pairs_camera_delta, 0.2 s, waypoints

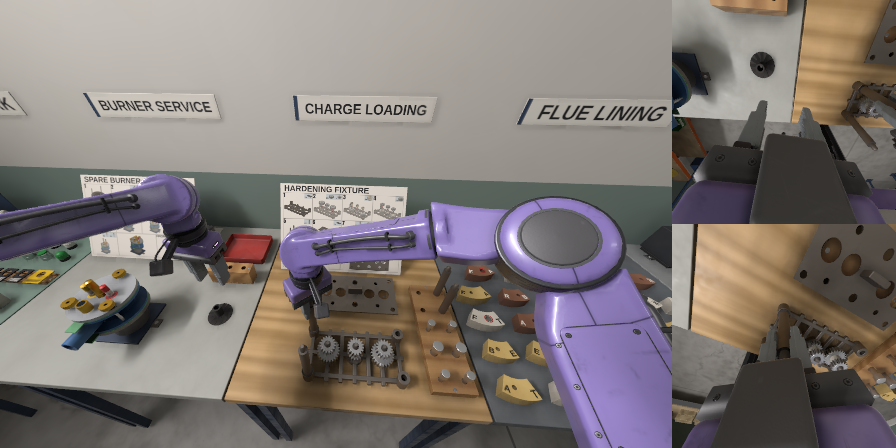R -60 208 546, 0 78 63, 83 -35 44, 19. L -283 118 514, 0 77 63, 98 12 -15, 47. Base. Camera 1483, 0 -78 -63

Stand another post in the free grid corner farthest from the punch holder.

R: position x=+0 y=+2 z=+1 rotation rx=+0.1 ry=+0.0 rz=+0.0 grip=-19 | L: position x=+0 y=+0 z=+0 | base forward=+0 left=+0 turn_left=+0.0
